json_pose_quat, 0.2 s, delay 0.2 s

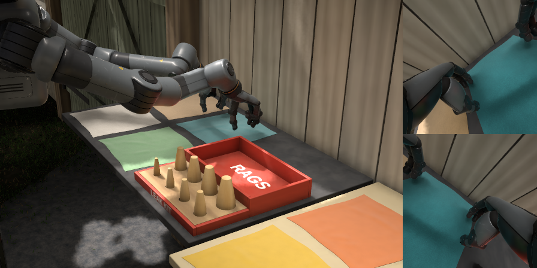R 727 38 55, 0 1 -100, 97 23 0, 46, tips 17 15 124, 26 78 125, 6 78 125, -13 40 67. L 684 229 51, 0 2 -100, -97 -24 0, 46, tips 17 -16 124, 26 -78 125, 6 -78 124, -13 -40 67. Base. Camera 113 -1460 722, 27 87 -40, 95 -30 0
{"right": {"position": [0.727, 0.038, 0.055], "rotation": [0.006, -0.621, -0.784, -0.004], "gripper": 0.046, "thumb": [0.017, 0.015, 0.124], "index": [0.026, 0.078, 0.125], "middle": [0.006, 0.078, 0.125], "ring": [-0.013, 0.040, 0.067]}, "left": {"position": [0.684, 0.229, 0.051], "rotation": [0.005, -0.786, 0.618, 0.006], "gripper": 0.046, "thumb": [0.017, -0.016, 0.124], "index": [0.026, -0.078, 0.125], "middle": [0.006, -0.078, 0.124], "ring": [-0.013, -0.040, 0.067]}, "base": [0.000, 0.000, 0.000]}

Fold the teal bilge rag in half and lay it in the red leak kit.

{"right": {"position": [0.727, 0.038, 0.048], "thumb": [0.017, 0.016, 0.124], "index": [0.027, 0.078, 0.125]}, "left": {"position": [0.684, 0.228, 0.045], "thumb": [0.017, -0.015, 0.123], "middle": [0.006, -0.077, 0.124]}}
